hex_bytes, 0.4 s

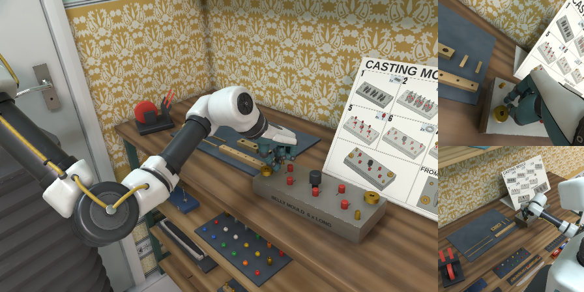R 92 458 705, 3 100 1, 89 -4 45, 0, tips 10 42 121, 20 53 126, 6 44 69, -10 41 61, -21 40 55. Base. Camera 522, -5 48 87, 99 10 0

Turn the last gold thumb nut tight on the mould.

7FD80A809800800800AF285273F8087EA87C7F88008008238017FE8217F37FC8268037FC800
